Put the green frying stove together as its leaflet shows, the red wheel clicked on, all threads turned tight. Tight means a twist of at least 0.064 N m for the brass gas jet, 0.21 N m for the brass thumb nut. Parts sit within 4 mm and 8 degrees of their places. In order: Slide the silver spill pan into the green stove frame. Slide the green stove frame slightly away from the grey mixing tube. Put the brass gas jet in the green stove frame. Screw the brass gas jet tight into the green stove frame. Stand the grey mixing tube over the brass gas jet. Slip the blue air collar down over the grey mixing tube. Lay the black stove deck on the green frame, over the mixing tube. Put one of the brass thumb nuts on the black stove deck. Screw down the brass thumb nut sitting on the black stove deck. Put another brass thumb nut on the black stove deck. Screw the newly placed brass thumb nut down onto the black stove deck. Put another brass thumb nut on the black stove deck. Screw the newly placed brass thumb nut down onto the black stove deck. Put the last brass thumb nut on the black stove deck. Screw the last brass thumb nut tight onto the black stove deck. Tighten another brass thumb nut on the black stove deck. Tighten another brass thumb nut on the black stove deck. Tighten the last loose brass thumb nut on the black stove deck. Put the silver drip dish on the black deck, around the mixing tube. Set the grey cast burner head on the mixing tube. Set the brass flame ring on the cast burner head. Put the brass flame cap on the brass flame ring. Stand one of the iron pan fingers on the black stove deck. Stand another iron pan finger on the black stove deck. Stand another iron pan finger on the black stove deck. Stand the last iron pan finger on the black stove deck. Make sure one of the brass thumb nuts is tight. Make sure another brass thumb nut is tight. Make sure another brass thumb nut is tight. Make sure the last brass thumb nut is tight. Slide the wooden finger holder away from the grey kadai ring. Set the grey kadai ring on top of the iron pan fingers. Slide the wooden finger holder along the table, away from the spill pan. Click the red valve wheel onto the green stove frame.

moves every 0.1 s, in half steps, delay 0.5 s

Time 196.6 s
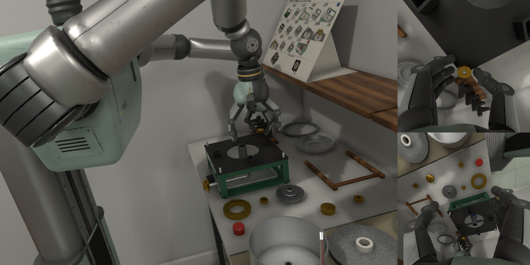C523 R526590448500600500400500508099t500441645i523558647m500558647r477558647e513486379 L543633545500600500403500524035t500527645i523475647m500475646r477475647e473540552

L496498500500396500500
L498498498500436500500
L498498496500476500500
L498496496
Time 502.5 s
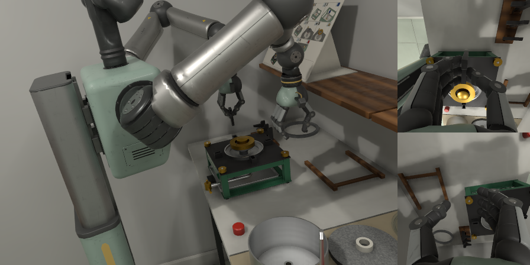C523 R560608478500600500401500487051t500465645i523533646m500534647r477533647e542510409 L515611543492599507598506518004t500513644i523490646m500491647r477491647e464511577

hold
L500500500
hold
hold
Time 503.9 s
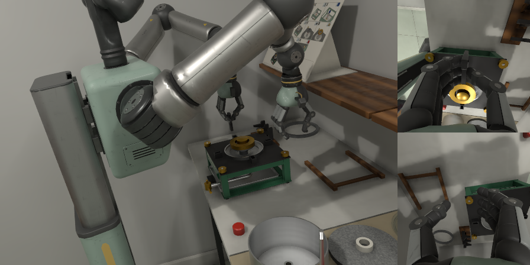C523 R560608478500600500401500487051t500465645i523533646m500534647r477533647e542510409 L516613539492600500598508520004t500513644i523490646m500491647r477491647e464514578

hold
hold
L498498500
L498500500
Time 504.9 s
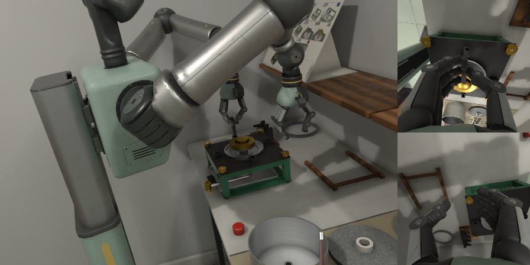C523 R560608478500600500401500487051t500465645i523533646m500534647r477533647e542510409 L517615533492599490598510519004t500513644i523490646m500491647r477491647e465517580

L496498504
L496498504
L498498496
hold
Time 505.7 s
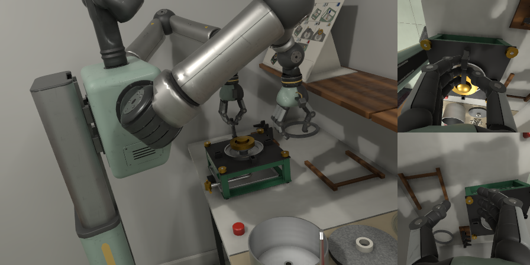C523 R560608478500600500401500487051t500465645i523533646m500534647r477533647e542510409 L516616535492599490598510519004t500512644i523490646m500491647r477492647e464518581

L500500498
L500502494506502502500
L501504490510502503500
L501506490512500503500
L501506490514500501500
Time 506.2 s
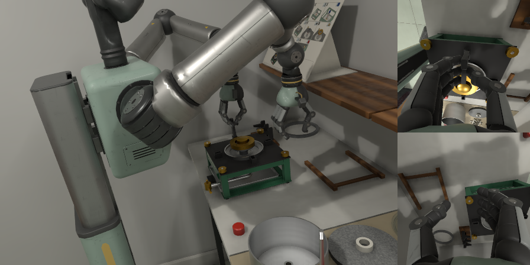C523 R560608478500600500401500487051t500465645i523533646m500534647r477533647e542510409 L516616534492599490598510519004t500512644i523490646m500491647r477492647e464518581

L499506490514500501500
L499506490512500503500
L499506492510500503500
L500508494510500501500
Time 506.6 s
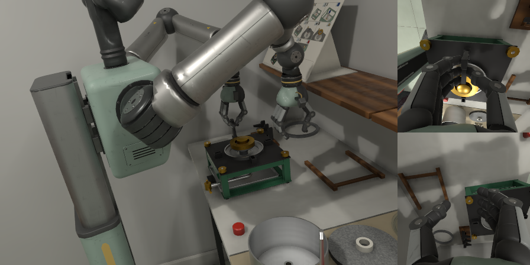C523 R560608478500600500401500487051t500465645i523533646m500534647r477533647e542510409 L517617533490599497598511519004t500512644i523490646m500491647r477492647e469517577

L500508494508500501500
L498506496
L498506498
hold
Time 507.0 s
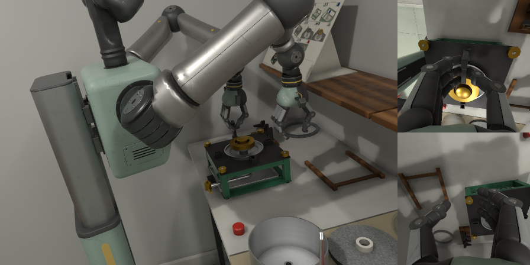C523 R560608478500600500401500487051t500465645i523533646m500534647r477533647e542510409 L517619531488599505597511520004t500512644i523490646m500491647r477492647e474516573

hold
hold
Lt500482492i500510496m500511496r500510496
Lt500493497i500504498m500504498r500504498
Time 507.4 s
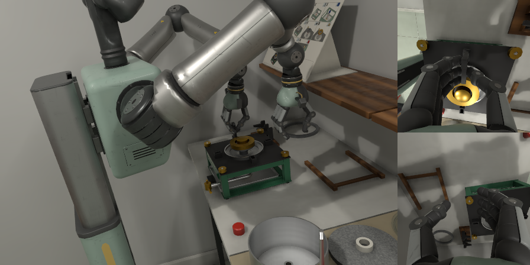C523 R560608478500600500401500487051t500465645i523533646m500534647r477533647e542510409 L517621531487599509597511520004t500512644i523490646m500491647r477492647e478516569

Lt500501500i500499500m500499500r500499500
hold
L498500500t500501500i500499500m500499500
Li500499500r500499500
Lt500502500i500497500m500498500r500498500
Lt500506500i500494500m500493500r500492500
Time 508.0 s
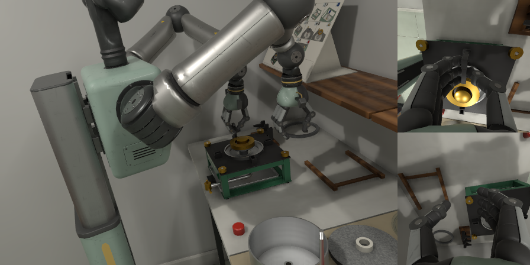C523 R560608478500600500401500487051t500465645i523533646m500534647r477533647e542510409 L518621531487599509597511520005t500513645i523489647m500490647r477491647e478517569

Lt500507500
L498498498t500505500
Lt500501500m500498500
hold
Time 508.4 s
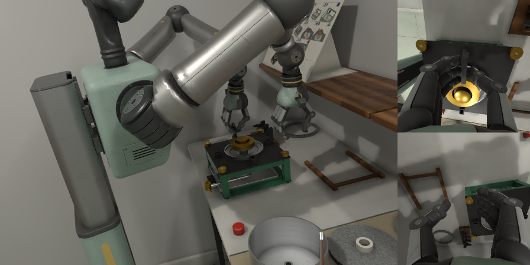C523 R560608478500600500401500487051t500465645i523533646m500534647r477533647e542510409 L518621531487599509597511520009t500515645i523488647m500489647r477489647e478517569

hold
L500496500
L502492500
L502476500
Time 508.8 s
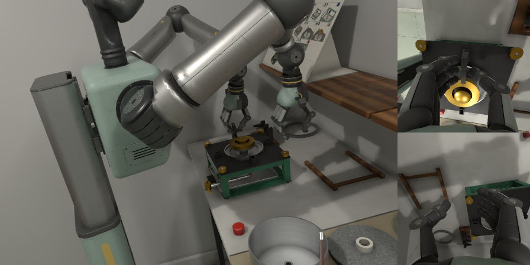C523 R560608478500600500401500487051t500465645i523533646m500534647r477533647e542510409 L518621531487599509597511520021t500521645i523482647m500482647r477482647e478517569

L500460500
L498468498
hold
hold
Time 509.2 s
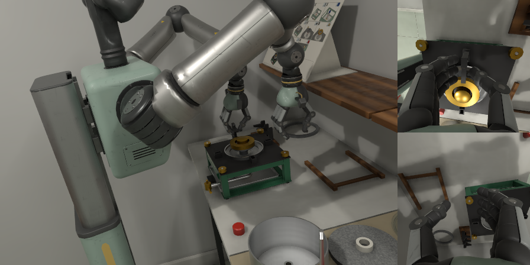C523 R560608478500600500401500487051t500465645i523533646m500534647r477533647e542510409 L518621531487599509597511520020t500520645i523482647m500482647r477482647e478516569

L498498500
L500496502
L509480515498516500500
L522466535494534500500
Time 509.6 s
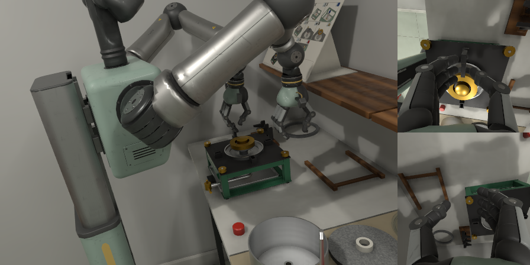C523 R560608478500600500401500487051t500465645i523533646m500534647r477533647e542510409 L518615531487599509597511520020t500520645i523482647m500482647r477482647e476513569

L536472560494550498500e478480505
L546488581494562498500e482488507
L550508593494568496500e491502511
L550526595496570496500e497516516
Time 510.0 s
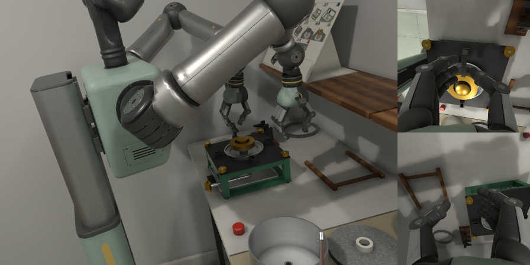C523 R560608478500600500401500487051t500465645i523533646m500534647r477533647e542510409 L519615532487599509598511518020t500520645i523482647m500482647r477482647e475513569

L548536595498568496500e504538524
L546540593500566496500e506556532
L542546593500568496500e506566536
L540548592502568496500e508564530
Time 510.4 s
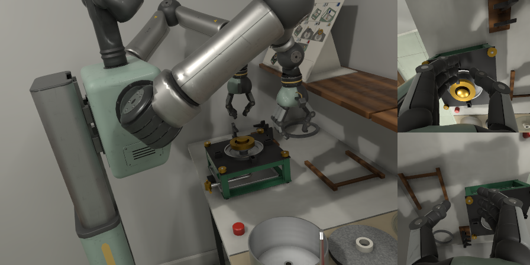C523 R560608478500600500401500487051t500465645i523533646m500534647r477533647e542510409 L527610546492599508597510478020t500520645i523482647m500482647r477482647e471510571

L538556586502570496500e510568525
L535562576504570496500e513564517
L524564555504558496500e513552509
L512558527504542498500
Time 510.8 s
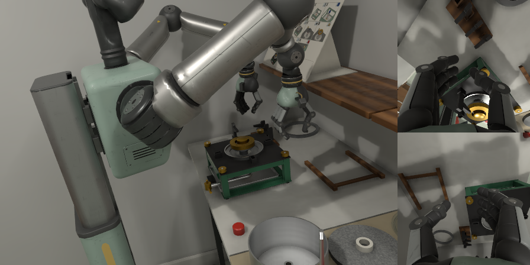C523 R560608478500600500401500487051t500465645i523533646m500534647r477533647e542510409 L538619568499600508574507433020t500520645i523482647m500482647r477482647e471521577

L503536508502522498500
hold
hold
hold
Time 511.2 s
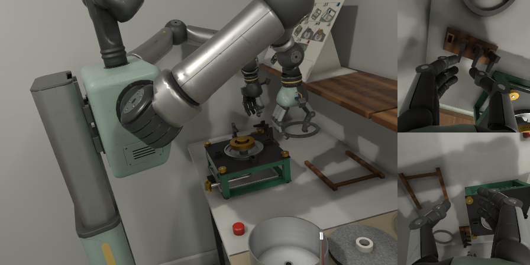C523 R560608478500600500401500487051t500465645i523533646m500534647r477533647e542510409 L546632587505599508531506405020t500520645i523482647m500482647r477482647e473533581

hold
hold
hold
L500498496
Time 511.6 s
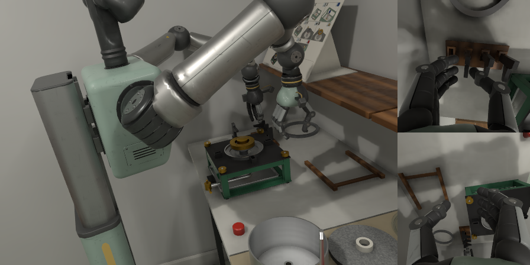C523 R560608478500600500401500487051t500465645i523533646m500534647r477533647e542510409 L547638589507599508518507402020t500520645i523482647m500482647r477482647e473535582

hold
hold
hold
L496502496
L495510492
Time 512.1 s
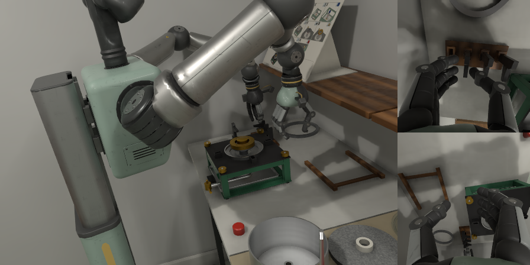C523 R560608478500600500401500487051t500465645i523533646m500534647r477533647e542510409 L548638589508599508518507402020t500520645i523482647m500482647r477482647e473535582

L498518494
L498522496
L498522498
L498518498
L498510498
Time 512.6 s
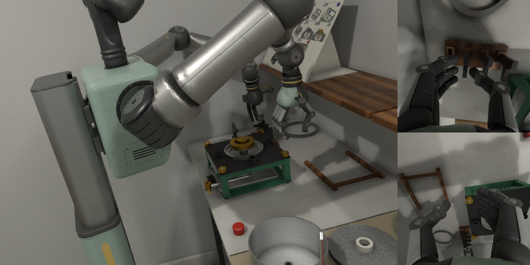C523 R560608478500600500401500487051t500465645i523533646m500534647r477533647e542510409 L547639588508599508518507402020t500520645i523482647m500482647r477482647e474536582

L498502498
hold
hold
Lt500497500i500504500m500504500r500505500
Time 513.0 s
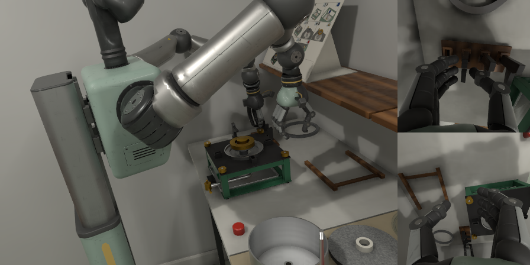C523 R560608478500600500401500487051t500465645i523533646m500534647r477533647e542510409 L547644588507599508518507402020t500520645i523482647m500482647r477482647e475539582

Lt500495500i500506500m500506500r500506500
Lr500506500
Lt500495500i500506499m500506499r500506499
Lt500495500i500506499m500506499r500506499
Lt500495500i500505500m500506500r500506500
Lt500499500i500499500m500501500r500501500
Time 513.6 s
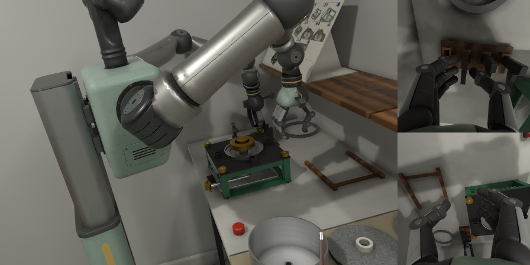C523 R560608478500600500401500487051t500465645i523533646m500534647r477533647e542510409 L547645588508599508518507402017t500519645i523483647m500483647r477483647e475539582

Lt500491496i500503498m500504498r500504498
Lt500482491i500508496m500508496r500508496
Lt500476487i500513494m500512494r500512494
hold
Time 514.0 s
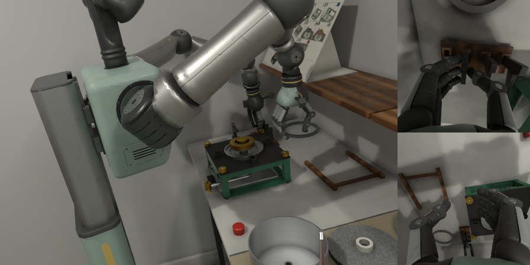C523 R560608478500600500401500487051t500465645i523533646m500534647r477533647e542510409 L547645588508599508518507402007t500514645i523489647m500489647r477489647e475539582

Li500513495m500513494r500512495
hold
hold
R501498480 L498462498
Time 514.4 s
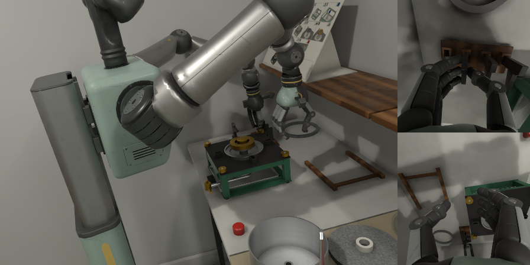C523 R560608478500600500401500487051t500465645i523533646m500534647r477533647e542510409 L547645588507599508518507402005t500513645i523489646m500490647r477491647e475539582

R503498462 L496426494502500500500
R505498456 L486408469508494499500
R505498460 L474408442512486501500
R502498476 L471422428510486501500
L477440419504490500500
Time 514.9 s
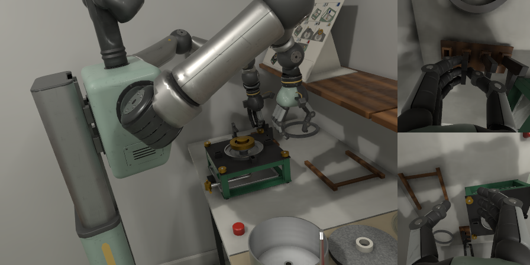C523 R560608477500600500401500487051t500465645i523533646m500534647r477533647e542510407 L547643588507599508518507402004t500512644i523490646m500490646r477491646e474538582

R500500500 L484450409496494498500
L491452398490494499500
L502452388490496499500
L512456385492500501500e535464450
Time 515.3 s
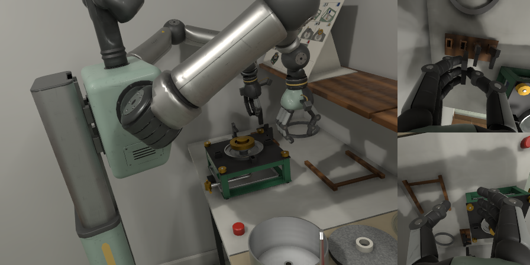C523 R561608469500600500401500487051t500465645i523533646m500534647r477533647e542510400 L543624578507599515525513404004t500512644i523490646m500490646r477491646e471526581

L522462384496504500500e545456431
L530466384498506500500e553468422
L534478385500506502500e559488420
L535492391500508502500e559500420
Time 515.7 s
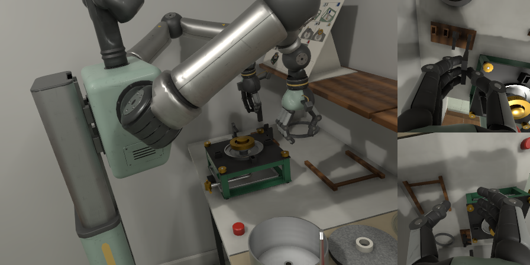C523 R562608470500600500401500487051t500465645i523533646m500534647r477533647e542511401 L542613556508599511529508405004t500512644i523490646m500490646r477491646e472521577

L525520424500508500500e544514445
L513538459500506500500
L503530484
hold
